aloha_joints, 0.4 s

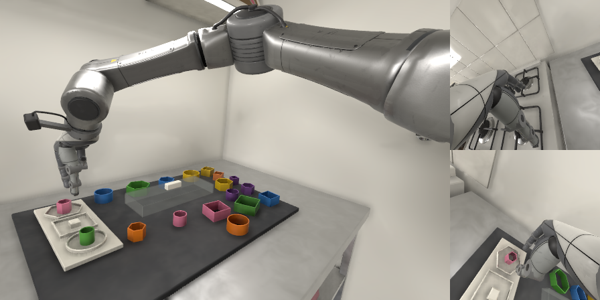R joints 99 63 -112 72 -96 49 -116, 765 -373 86, -2 1 -100, 89 -45 -2, 22, tips 14 24 134, 16 77 136, 7 48 75, -11 45 67. L joints 86 35 -57 105 58 -100 79, 674 0 254, 0 0 -100, -100 0 0, 104, tips 9 10 133, 25 -112 135, 7 -113 135, -11 -113 131. Torso joints 670. Base. Camera 290 8 320, 28 -93 -23, -95 -30 9
[1.505, 0.610, -0.996, 1.831, 1.012, -1.749, 1.387, 1.00, 0.009, 0.010, 0.133, 0.025, -0.112, 0.135, 0.007, -0.113, 0.135, -0.011, -0.113, 0.131, 1.723, 1.093, -1.961, 1.252, -1.682, 0.852, -2.024, 0.21, 0.014, 0.024, 0.134, 0.016, 0.077, 0.136, 0.007, 0.048, 0.075, -0.011, 0.045, 0.067, 0.670, 0.000, 0.000, 0.000]

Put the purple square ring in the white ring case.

[1.503, 0.611, -0.997, 1.831, 1.010, -1.747, 1.387, 1.00, 0.009, 0.010, 0.133, 0.025, -0.112, 0.135, 0.007, -0.113, 0.135, -0.011, -0.113, 0.131, 1.759, 1.302, -2.007, 1.409, -1.726, 0.838, -2.022, 0.20, 0.014, 0.025, 0.134, 0.016, 0.076, 0.136, 0.007, 0.047, 0.080, -0.011, 0.044, 0.070, 0.671, 0.000, 0.000, 0.000]
